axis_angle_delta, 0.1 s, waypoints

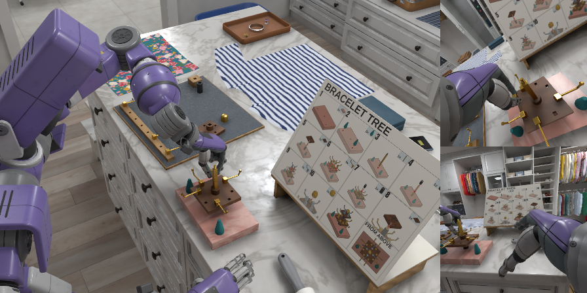R 474 -220 1041, 20 74 -64, 91 11 41, 96, tips 15 -12 123, 21 106 124, 4 106 125, -13 107 122. L 510 119 1015, 3 -7 -100, -92 -38 0, 0, tips 16 -36 124, 16 -58 125, 7 -45 63, -11 -43 56. Base. Camera 388 -826 1904, 11 76 -64, 99 -15 0

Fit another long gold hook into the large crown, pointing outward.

right position: 0.0 -0.1 0.0; rotation: -0.87 0.11 -0.47 0.9; thumb: 0.0 0.0 0.0; index: 0.0 0.0 0.0; middle: 0.0 0.0 0.0; ring: 0.0 0.0 0.0
left position: 0.1 -0.2 -0.4; rotation: -0.14 0.62 0.77 1.4; gripper: 0.0; thumb: 0.1 -1.1 -0.3; index: 0.1 1.0 -0.3; ring: 0.0 0.0 0.0
base: 0.0 0.0 0.0
